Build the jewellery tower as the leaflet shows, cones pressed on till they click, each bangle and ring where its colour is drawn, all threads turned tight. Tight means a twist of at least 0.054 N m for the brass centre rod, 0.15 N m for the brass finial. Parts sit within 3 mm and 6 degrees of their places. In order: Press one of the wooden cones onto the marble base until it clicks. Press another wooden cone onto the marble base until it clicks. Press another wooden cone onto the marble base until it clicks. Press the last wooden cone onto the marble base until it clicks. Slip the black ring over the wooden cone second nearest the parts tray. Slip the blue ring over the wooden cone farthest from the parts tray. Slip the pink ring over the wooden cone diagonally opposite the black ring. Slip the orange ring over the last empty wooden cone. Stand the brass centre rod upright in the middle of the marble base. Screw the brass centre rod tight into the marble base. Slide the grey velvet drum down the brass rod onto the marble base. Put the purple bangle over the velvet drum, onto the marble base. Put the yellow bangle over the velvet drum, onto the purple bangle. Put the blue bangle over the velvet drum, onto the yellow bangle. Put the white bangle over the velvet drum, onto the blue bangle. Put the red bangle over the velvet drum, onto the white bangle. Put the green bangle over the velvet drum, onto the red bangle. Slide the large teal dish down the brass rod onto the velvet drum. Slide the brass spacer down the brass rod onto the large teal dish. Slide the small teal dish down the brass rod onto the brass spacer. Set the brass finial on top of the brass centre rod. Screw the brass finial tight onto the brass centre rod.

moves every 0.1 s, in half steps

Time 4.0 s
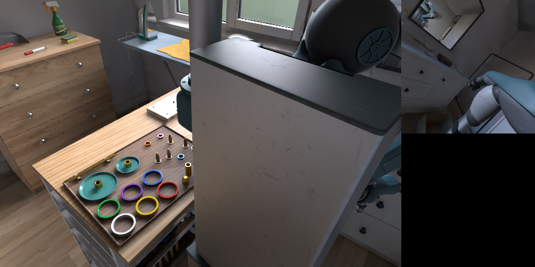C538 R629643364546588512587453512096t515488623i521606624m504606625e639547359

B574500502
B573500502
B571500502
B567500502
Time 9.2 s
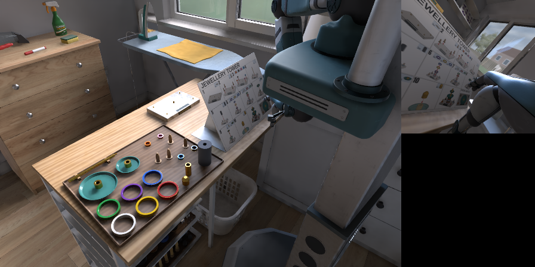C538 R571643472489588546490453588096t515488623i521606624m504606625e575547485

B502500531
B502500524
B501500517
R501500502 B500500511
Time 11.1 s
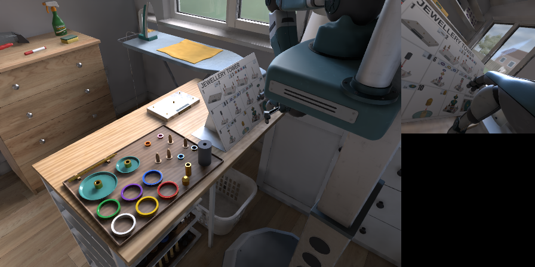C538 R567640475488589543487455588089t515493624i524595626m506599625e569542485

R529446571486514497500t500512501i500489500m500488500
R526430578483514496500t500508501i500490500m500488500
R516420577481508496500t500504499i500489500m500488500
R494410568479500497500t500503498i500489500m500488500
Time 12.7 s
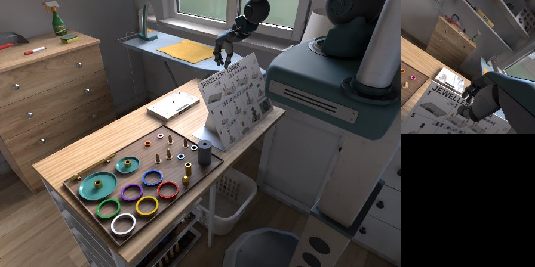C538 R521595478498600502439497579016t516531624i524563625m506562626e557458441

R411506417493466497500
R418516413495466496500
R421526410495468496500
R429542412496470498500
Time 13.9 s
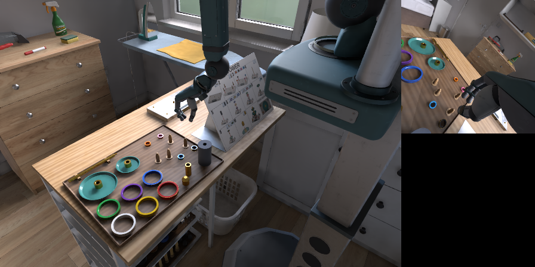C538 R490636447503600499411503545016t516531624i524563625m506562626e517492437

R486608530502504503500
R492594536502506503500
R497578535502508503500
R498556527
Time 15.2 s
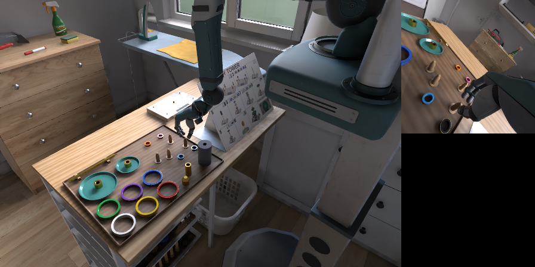C538 R487661455500600500413501550016t516531624i524563625m506562626e512520445

R499554498
R500546500
R500532500
R500516500
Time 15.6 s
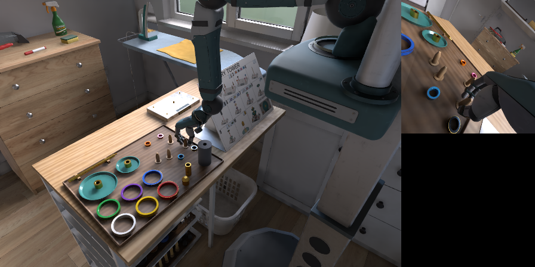C538 R487670455501600500413501550016t516531624i524563625m506562626e512529445

R500506500
hold
hold
Rt499505500i500495500m500495500
hold
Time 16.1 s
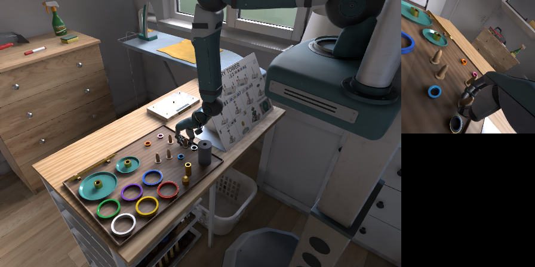C538 R487671455500600500413500550015t515532624i524562625m506561626e512530445

Rt500505500i500495500m500495500
Rt500503499i499498499m500498499
Rt501506498i499497499m500497498
Rt501509497i499497499m500496498
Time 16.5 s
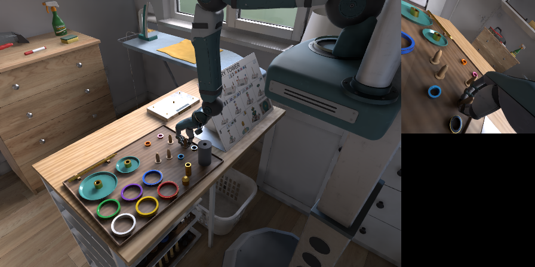C538 R487671455500600500413500550008t515535624i524558625m506558625e512530445

R500496500
R500480500i499495498m500496498
R497458499m500495498
R485430503501498502500
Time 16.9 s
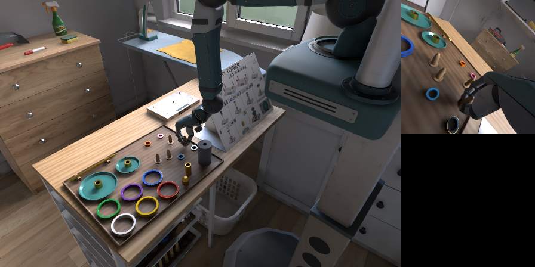C538 R487667455500600500413500550006t515536624i524558625m506558625e512526445

R468412506
R448410515500496500500
R430418524
R418432536
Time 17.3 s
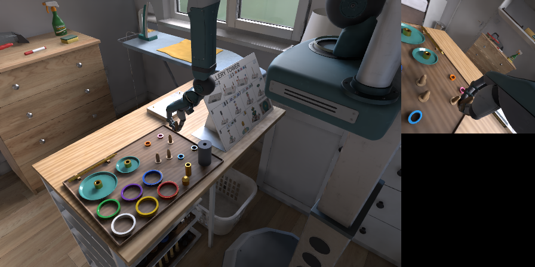C538 R477650458500600500412500548006t515536624i524558625m506557625e513509443

R414446548
R416462566500502500500
R426476581500506500500
R445494595500510500500
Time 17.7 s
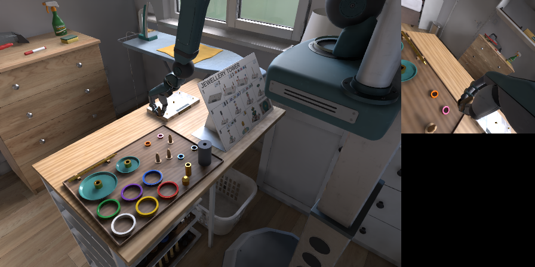C538 R460641470500600500413500550006t515536624i524558625m506557625e514506444

R463510605500514500500
R487524609500516500500t500508497i500497499
R505534608501516502500
R523546602501516502500
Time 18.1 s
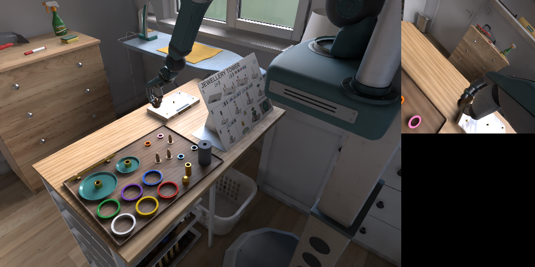C538 R455645492501600499419501558006t515536624i524558625m506557625e517517452

R533556593501516502500
R533560574501514502500
R529558553501510502500
R518544529
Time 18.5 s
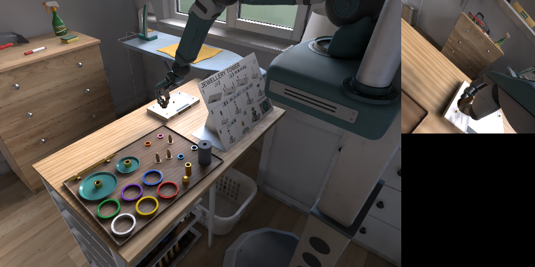C538 R460657507500600499425501566006t515536624i524558625m506557625e522531459

R510528512
R505512504
hold
hold
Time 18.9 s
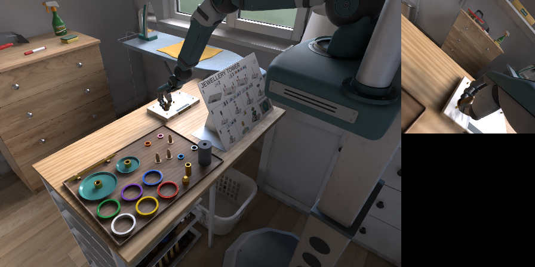C538 R462660509500600500425500567006t515536624i524558625m506557625e523535459

R501500502500500500500
R500502500t500510497i499495499m499495498
R502514499502502503500t501518493i498492497m499491495
R504526500504502507500t502524491i497489496m499488494
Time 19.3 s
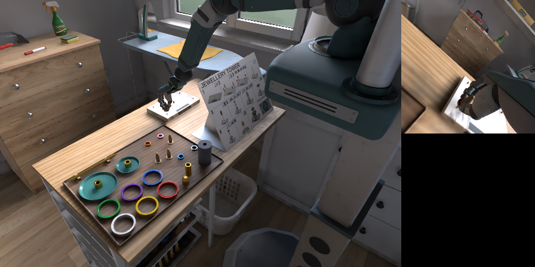C538 R462662509499600501426498567005t515537623i524557625m506557625e523536459

R504528500503502505500t502523491
R502524499t502522491
R500522500t502520492i498489496m500489495
R502526499t502518493i498490496m500490495
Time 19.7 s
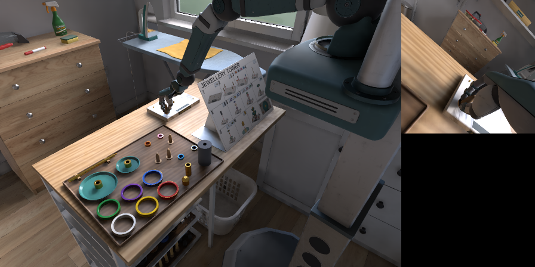C538 R462665509496600502426496568004t515538623i524557625m506557625e523540459

R502534499t502517493
R502540496i498491497m500491496
R503542498t503518493
R503540498t504523491i498490496m500489495
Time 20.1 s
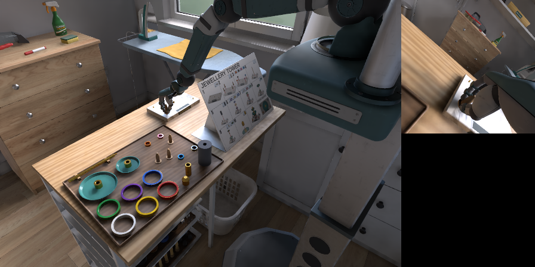C538 R462665509496600503426495568004t514537623i523556625m506557625e523542459

R503532498t504525490i498489495m499488494
R503524498i498488495
R503516498
R503510498
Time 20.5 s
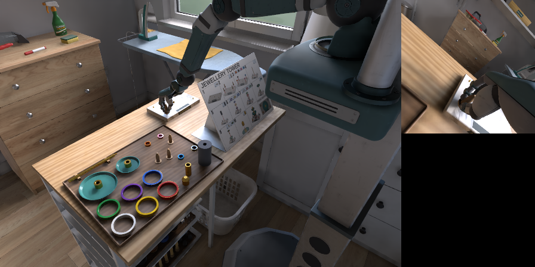C538 R462665509497600502426496568002t515539623i524557625m505556624e523541459

hold
Rt503521491i497489496
Rt503520492m501490495
Rt503519493i497489496m501491496
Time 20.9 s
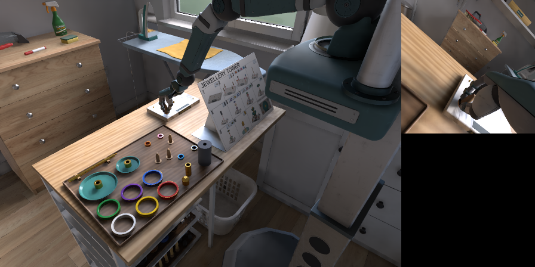C538 R462665509497600502426496568003t515539623i524558625m505556624e523540459

Rt503518493i497489496
R501508497t502517493i497490496m500492496
R501506497t502516494
Rt501515494i498490496m500492496
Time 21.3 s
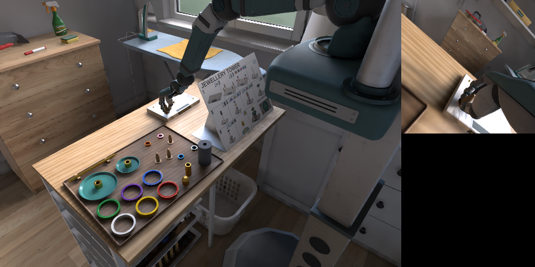C538 R462665509497600502426496568003t515539623i524558625m506556625e523540459

hold
hold
R501496497
R501486497
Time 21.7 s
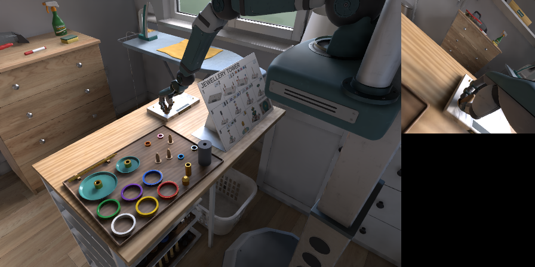C538 R462664509497600502426496567003t515539623i525558625m506556625e523539459

R500480500
R500482500
R500490500
hold
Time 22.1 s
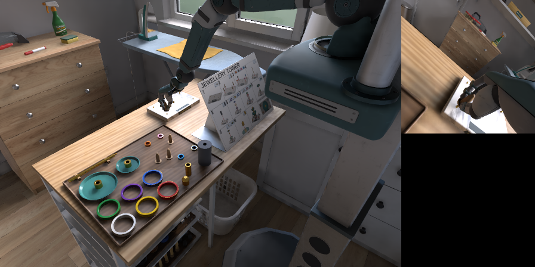C538 R462662509497600502426496567003t515539623i525558625m506556625e523536459

R500500500
hold
hold
R503508498505500504500
R505516497511500510500
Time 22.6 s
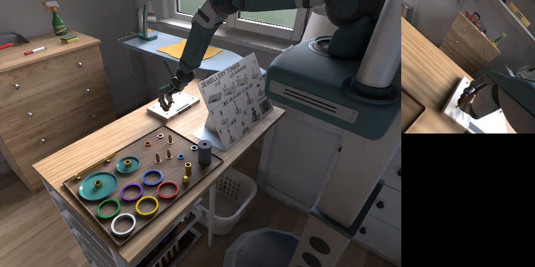C538 R462662509496600503426495567003t515539623i525558625m506556625e523536459

R505522497
R503520498505500504500
R500520500
R500520500
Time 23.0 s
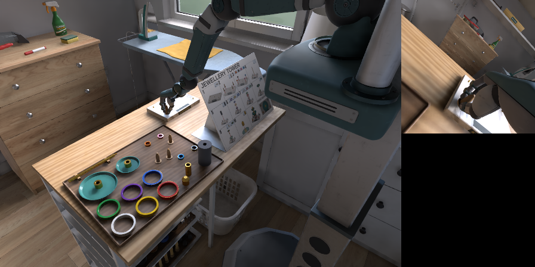C538 R463666509492599507426489567003t515539623i525558625m506556625e523541459

R500520500
R502522499
R502528499
R502534499t502518493i497490497m500491496
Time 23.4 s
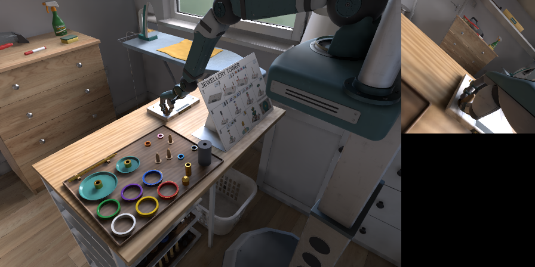C538 R462667509491599508426488567003t515539623i525557625m506556624e524543459

R502534499t502520492i497490496
R502532499t503521491i496489496m500490495
R502522499
R502512499
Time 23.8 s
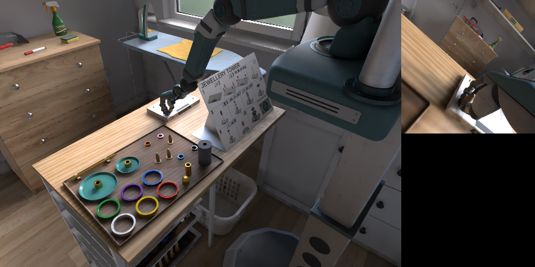C538 R462667509491599508426488567003t516539623i525558625m506556624e524543459

R502502499
R502496499
R500494500
Rt502519493i497488496m499490495
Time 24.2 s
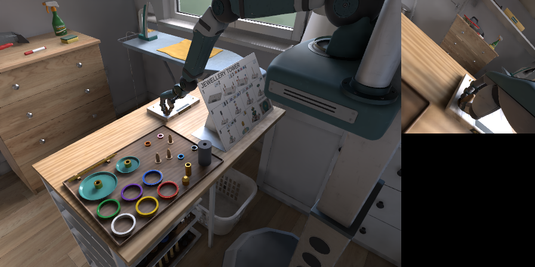C538 R463667509492599507426489567003t516539623i524559625m506556625e523541459

Rt501518493i497489496
Rt501517494m499491496
Rt501512496i498492497m500493497
Rt501504498i500497499m501498499
Rt501499500i500501500m501501500
Rt500497500i500503500m500503500
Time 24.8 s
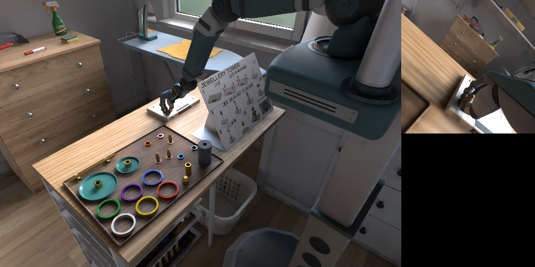C538 R463667509492599507426489567006t516537623i525559626m506557625e523541459

Rt500496500i500505500m500505500
Rt500493500i499506500m500507500
Ri499504500m500506500
Rt500496501i499501500
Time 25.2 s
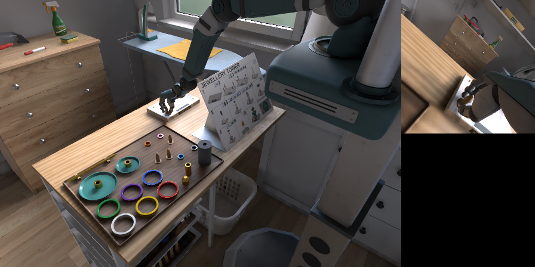C538 R462666509492599507426489567019t516531624i524566626m506564625e523541459

R502498499m501501500
R502482499
R499462498500500500500t500499500
R494444490500498500500
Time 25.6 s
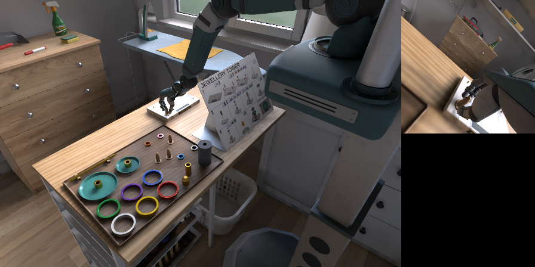C538 R463663508492599507426489567021t516529624i524565626m507565625e523537459

R488438474499494498500
R480442446498490497500
R473452417498486497500
R474464400498484497500
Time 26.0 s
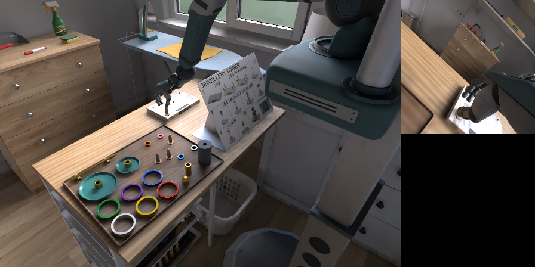C538 R459651498492600506422490562021t515529624i524565626m507565625e519523455

R481472393497482495500
R489478391497482495500
R497484388497482495500
R506490387497482495500
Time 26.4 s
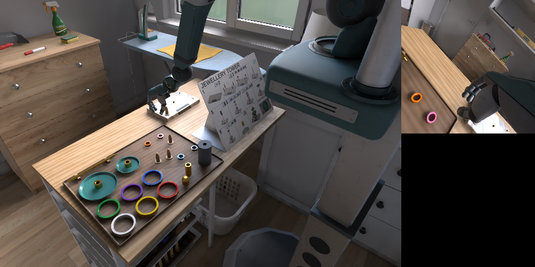C538 R457646476495600504414494551021t515528624i524565626m507565625e514513446

R516496388497484495500
R524502389497484495500
R533510393497484495500
R541524397497484495500
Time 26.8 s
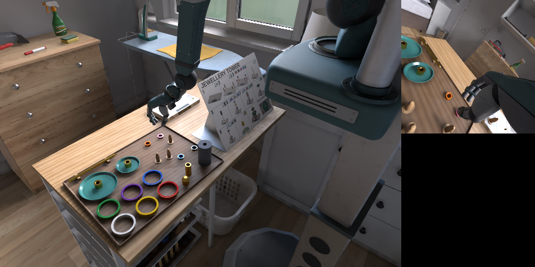C538 R463646454498600501409497541021t515528624i524565626m507565625e510509437

R543536408498486497500
R538546430498490497500
R529548453498494497500
R517540475499496498500
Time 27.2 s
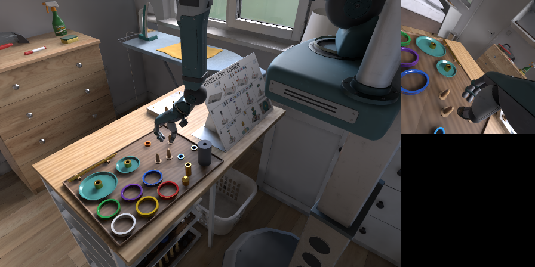C538 R471655439500600500406500533021t515528624i524565626m507565625e507514431

R505526490
R501512497
R499504498
hold
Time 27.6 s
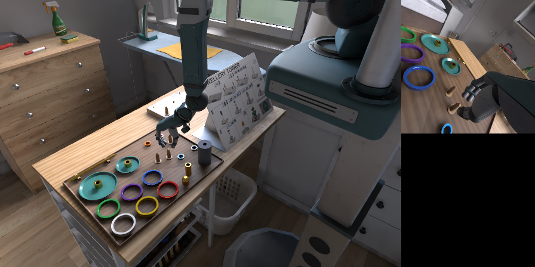C538 R472658438500600500405500533021t515528624i524565626m507565625e506518430

hold
R500516500
R500534500
R500548500
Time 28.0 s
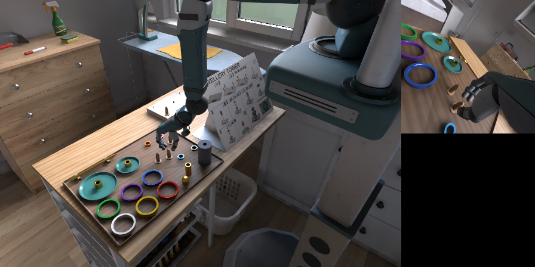C538 R472663438500600500405500533021t515528624i524565626m507565625e506521430

R500550500
R500542500
R500528500
R500514500
